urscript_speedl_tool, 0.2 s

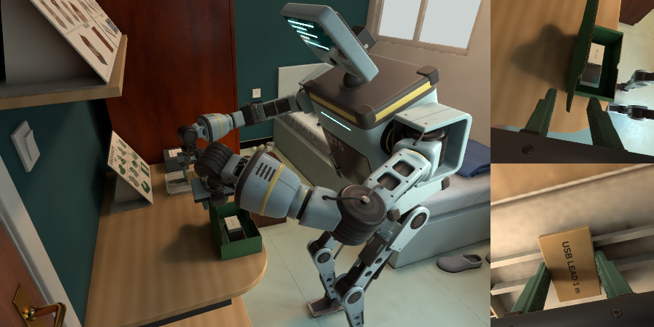R -261 726 1194, 0 100 1, -96 0 -30, 55. L -99 501 680, -11 87 48, 96 -3 28, 40. Base. Camera 1517, -1 49 87, 100 3 0

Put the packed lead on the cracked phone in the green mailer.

speedl(in_tool([0.001, 0.001, -0.057, 0.00, 0.00, 0.00]), a=5) # right
rq_move(151) # right
speedl(in_tool([0.000, 0.000, 0.000, 0.00, 0.00, 0.00]), a=5) # left
rq_move(163) # left
set_base([0.000, 0.000, 0.00])
